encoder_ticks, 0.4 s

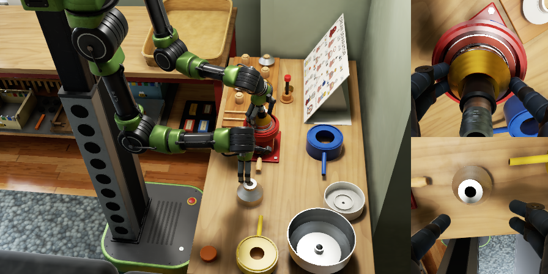R joints 6 0 103 41 -103 93, 473 -188 913, 0 0 -100, 0 -100 0, 71, tips 0 -45 145, 12 44 146, -12 44 146. L joints -28 4 96 -38 -90 -106, 503 83 903, -1 -1 -100, 64 77 -2, 70, tips 0 44 146, 12 -43 147, -12 -43 147. Torso joints 735. Base. Camera 614 -1252 2190, -17 68 -72, 98 16 -9
2114,2045,3222,2518,877,3111,71,0,-45,145,12,44,146,-12,44,146,1735,2098,3144,1610,1021,843,70,0,44,146,12,-43,147,-12,-43,147,735,0,0,2048

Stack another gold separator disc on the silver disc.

2114,2045,3222,2518,877,3111,72,0,-45,145,12,44,146,-12,44,146,1734,2098,3144,1611,1025,840,70,0,45,146,12,-43,148,-12,-43,148,735,0,0,2048
